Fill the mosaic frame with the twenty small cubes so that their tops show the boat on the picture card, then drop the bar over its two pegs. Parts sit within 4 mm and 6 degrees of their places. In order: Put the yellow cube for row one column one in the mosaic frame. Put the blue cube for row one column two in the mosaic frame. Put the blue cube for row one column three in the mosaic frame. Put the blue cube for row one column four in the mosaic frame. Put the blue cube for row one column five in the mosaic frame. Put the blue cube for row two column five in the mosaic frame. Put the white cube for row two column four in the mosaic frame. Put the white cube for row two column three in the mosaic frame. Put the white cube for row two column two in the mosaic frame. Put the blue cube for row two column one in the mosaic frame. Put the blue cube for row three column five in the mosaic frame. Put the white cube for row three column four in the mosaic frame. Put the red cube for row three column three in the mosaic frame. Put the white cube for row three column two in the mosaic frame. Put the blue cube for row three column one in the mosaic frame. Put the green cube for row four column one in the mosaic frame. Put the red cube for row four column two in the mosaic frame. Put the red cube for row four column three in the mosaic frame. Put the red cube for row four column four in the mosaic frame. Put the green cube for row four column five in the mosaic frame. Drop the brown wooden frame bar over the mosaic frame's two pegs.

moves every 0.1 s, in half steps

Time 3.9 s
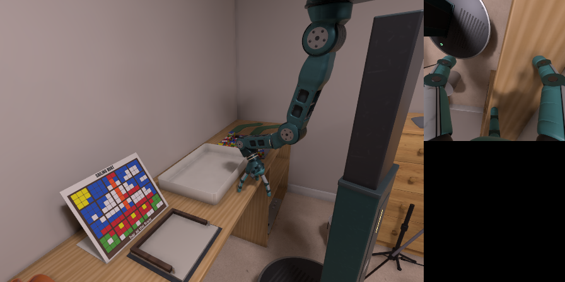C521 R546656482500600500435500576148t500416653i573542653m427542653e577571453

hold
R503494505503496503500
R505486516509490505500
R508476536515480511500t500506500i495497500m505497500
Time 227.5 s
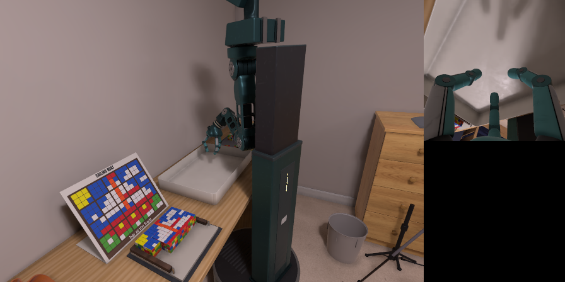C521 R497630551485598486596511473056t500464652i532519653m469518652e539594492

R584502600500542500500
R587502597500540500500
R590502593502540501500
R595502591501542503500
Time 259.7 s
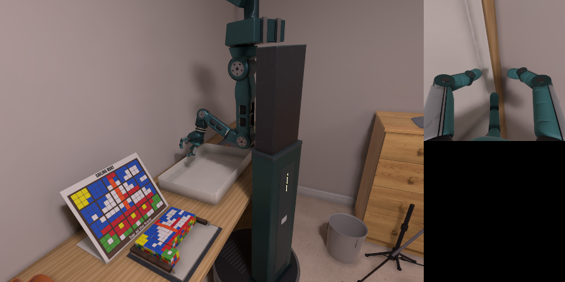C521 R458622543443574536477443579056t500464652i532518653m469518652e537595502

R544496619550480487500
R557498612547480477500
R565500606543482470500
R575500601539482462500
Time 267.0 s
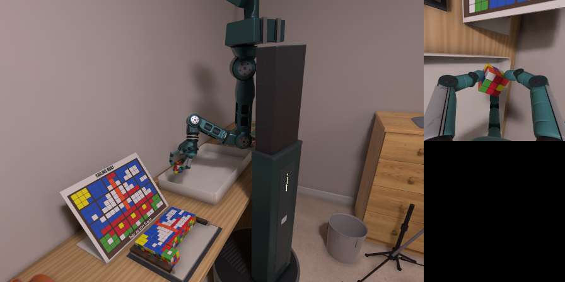C521 R450621488446584508451461578045t500470652i526515652m473516652e532595503

R497506369491510470500i484493494m517492493
R502506368497508470500i484493494m517492493
R508506368502502473500i484493494m517492493
R512504370503496476500i483493494m517492493
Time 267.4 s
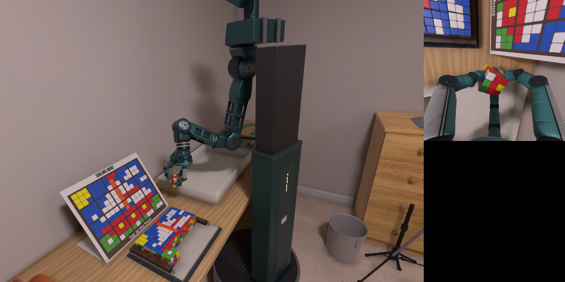C521 R451623460465593509449473581045t500470652i526515652m473516652e516593494

R516502369504492480500i483493494m517492493
R518502369505488483500i483493494m517492493
R524500371504484487500i483493493m517492493
R527500374501480490500i483493493m517492493
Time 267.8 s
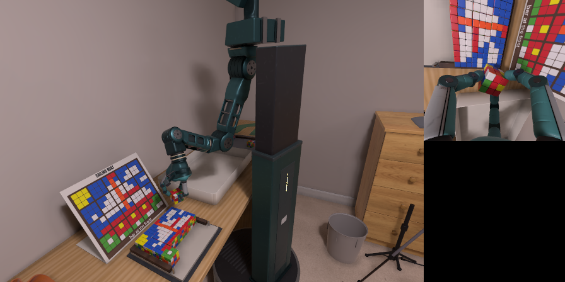C521 R456624431477597511439477575045t500470652i526515652m473516652e506586478

R531502376498476493500i483493494m517492493
R533504374497472495500i483493494m517492493
R539512378494470498500i483493494m517492493
R542518385492472498500i483493494m517492493
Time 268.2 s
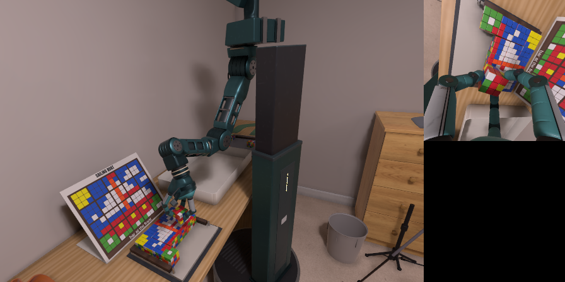C521 R464625404479598506424480562045t500470652i526515652m473516652e503578462

R541526402492474498500i483493494m517492493
R535530421492480500500i483493494m517492493
R521534452494488500500i483493493m517492493
R510532476496492501500i483493493m517492493
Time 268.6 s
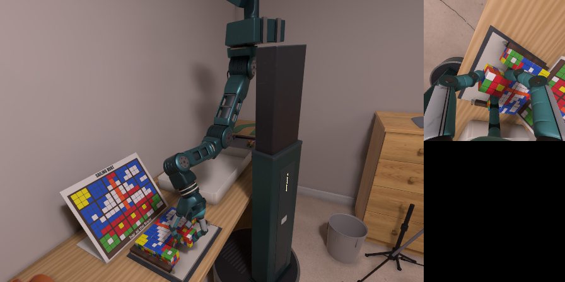C521 R471632387479598499416483551045t500470652i526515652m473516652e503571452

R502520492498496499500i483493494m517492493
R500506500i483493494m518492493
Ri483493494m518492493
Ri483493494m518492493
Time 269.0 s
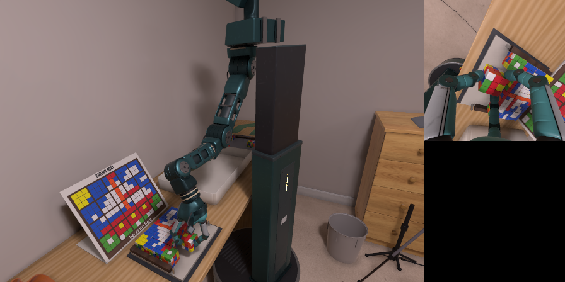C521 R472634386479598498415483549045t500470652i526515652m473516652e503570452

Ri483493494m518493493
Ri483493494m518493493
Ri483494494m518493493
Ri483494494m518493493
R500502500i483494494m518493493
R500518500i483494494m518493493
R500534500i483494494m518493493
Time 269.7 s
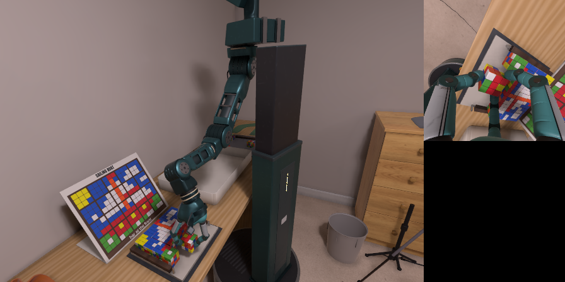C521 R471636386479598498415483549045t500470652i526515652m473516652e503570451

R502542501i483494494m518493493
R502540501i483494494m518493493
R500532500i483494494m518493493
R499524497t500508497i487495495m514495495
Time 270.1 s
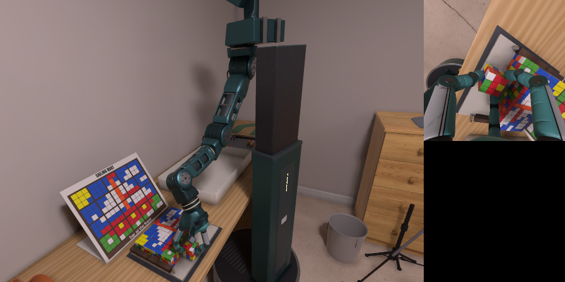C521 R472645386480598498415483549045t500470652i526515652m473516652e502568450

R498516499t500503499i495498499m505498499
R500510500t500499500i501500500m499500500
Rt500499500
R500494500t500498500i501501500m499501500
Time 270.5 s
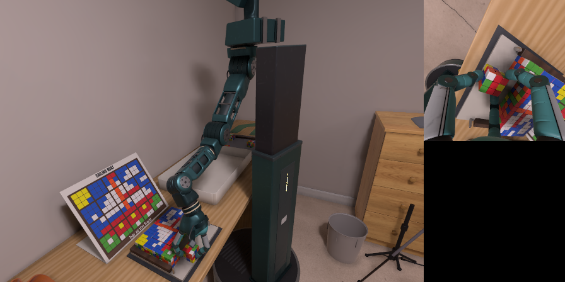C521 R471647385479598498415483549048t500468652i528516652m471517652e501566449

R500470500t500498500i501501500m498501500
R504448501t500498500i502501500
R528458505
R553482506t500499500
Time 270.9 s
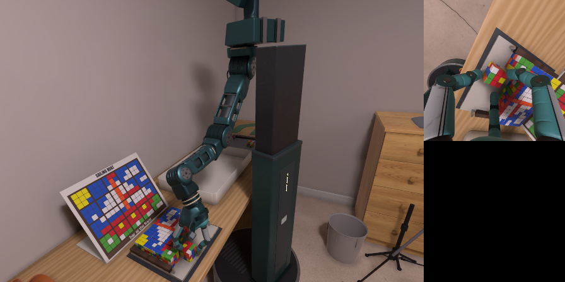C521 R474639386479598498415483549053t500466652i530517652m470518653e504571452

R565496506t500498500i501501500
R561502505m499500500
R547508504
R530516503
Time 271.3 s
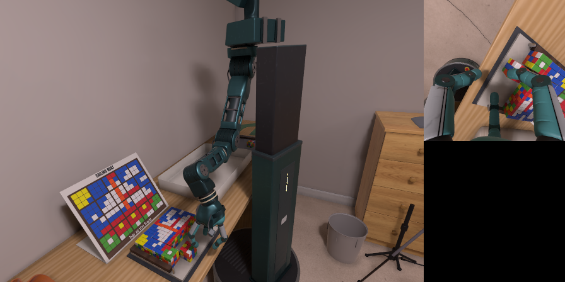C521 R486639387479598498415483549055t500464652i531518652m469518653e512577456

R514536502
R501550503
R483536507
R467512511
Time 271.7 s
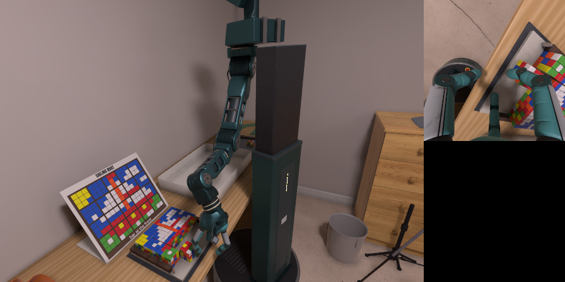C521 R487647388479598498415483549055t500464652i531518652m469518653e512578456

R462500513
R464500516
R468500515
R470500514
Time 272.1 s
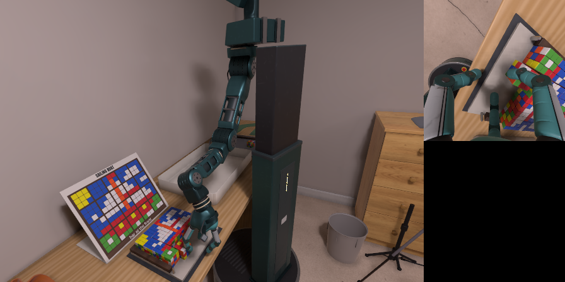C521 R479647391480598498415483549055t500464652i531518652m469518653e508577457

R476500511
R481500509
hold
R496498501
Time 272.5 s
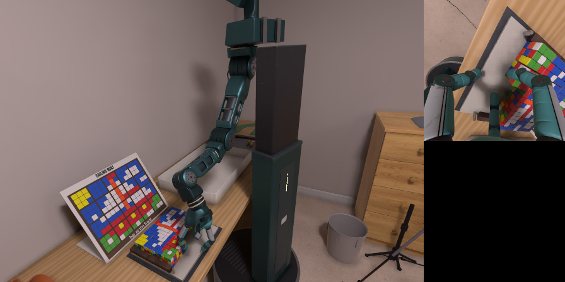C521 R475648393480598498415483549055t500464652i530517652m469518653e506576458

hold
Ri502501501
hold
R500496500i503502501
R502476501
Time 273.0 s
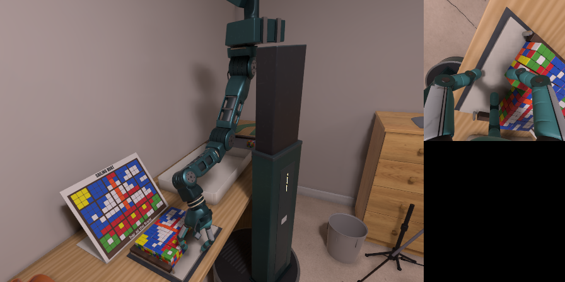C521 R475647392479598498415483549055t500464652i530517653m469518653e506576457

R502452501
R492440512499502502500i501500500
R479438533499504504500i499500500
R461436563498508506500
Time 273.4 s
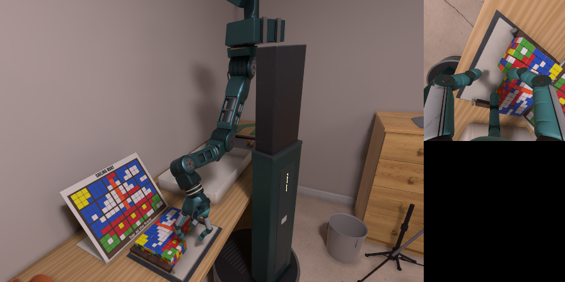C521 R473635396478597497416482551056t500464652i532519653m469518653e507579461

R448440591497510510500
R445460608496510513500
R446480617495510515500
R451492621495506517500
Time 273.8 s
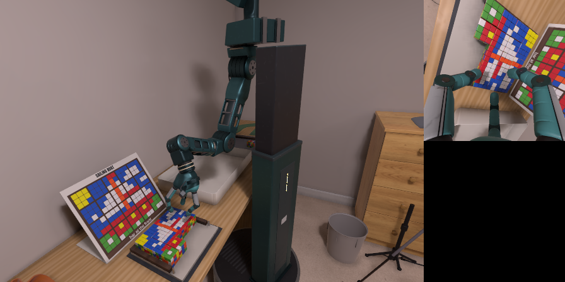C521 R461626418469595495421477557056t500464652i532518653m469518653e509587476

R457496623495500522500
R463498625497494524500
R467496626498490527500
R470496627503484530500
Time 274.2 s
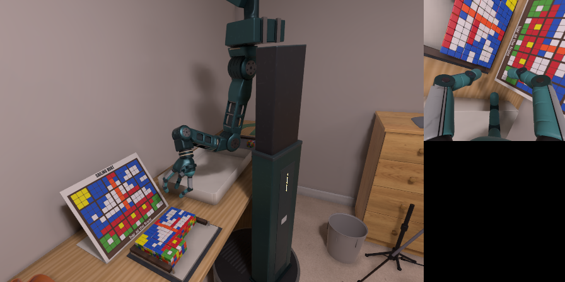C521 R452624445454588490424466556056t500464652i532518653m469518653e518593492

R477496627508480534500
R483498627514476534500
R489498629523472534500
R495498628530470531500
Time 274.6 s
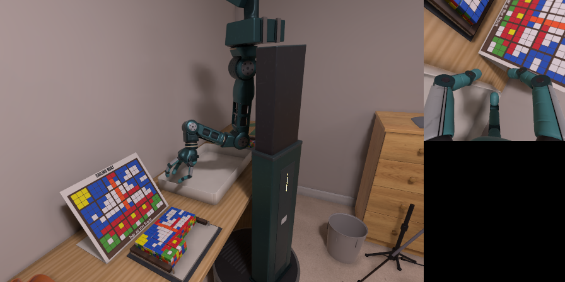C521 R448623473435575487427443538056t500464652i532518653m469518653e531595502

R501498628538470527500
R510500627544468520500
R517500627550466514500
R525500625551466504500
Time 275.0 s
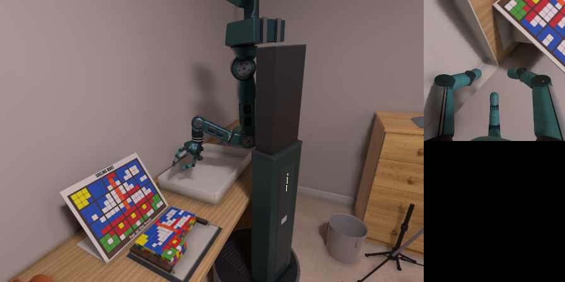C521 R450622501426567491433426500056t500464652i532518653m469518653e541595503

R532502623552466493500
R539504621551464485500
R546504619548462475500
R553504617538460466500
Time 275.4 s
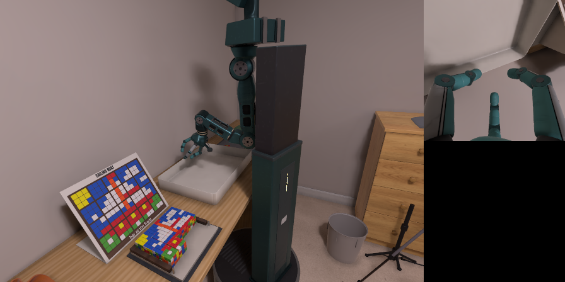C521 R459623527435576497432441456056t500464652i532518653m469518653e541595501

R561506614529460461500
R566508611520460458500
R571510608508460456500
R576510606496464459500
